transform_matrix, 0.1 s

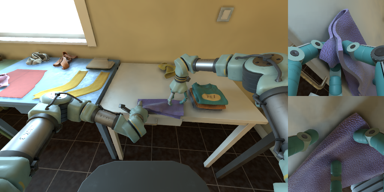R 613 -188 822, 0 0 -100, -98 -20 0, 56, tips 0 -36 146, 31 18 147, -31 18 146. L 547 17 821, 86 -9 -50, 50 -5 86, 9, tips 0 15 145, 9 -6 143, -10 -7 144. Base. Head 0 41. Camera 110 -1 1305, 75 0 -66, 0 -100 0
right matrix: 0.196 -0.981 0.002 0.613 -0.981 -0.196 0.000 -0.188 0.000 -0.002 -1.000 0.822; gripper: 0.056; thumb: 0.000 -0.036 0.146; index: 0.031 0.018 0.147; middle: -0.031 0.018 0.146
left matrix: 0.100 0.500 0.860 0.547 0.995 -0.049 -0.087 0.017 -0.001 0.864 -0.503 0.821; gripper: 0.009; thumb: 0.000 0.015 0.145; index: 0.009 -0.006 0.143; middle: -0.010 -0.007 0.144
base: 0.000 0.000 0.000
head: -0.001 0.719

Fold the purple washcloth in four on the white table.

right matrix: 0.196 -0.981 0.004 0.614 -0.981 -0.196 0.000 -0.189 0.000 -0.004 -1.000 0.824; index: 0.032 0.017 0.146
left matrix: 0.100 0.500 0.860 0.547 0.995 -0.048 -0.087 0.017 -0.002 0.865 -0.502 0.821; gripper: 0.000; thumb: 0.000 0.009 0.143; index: 0.006 -0.003 0.141; middle: -0.004 -0.003 0.141
head: -0.001 0.721
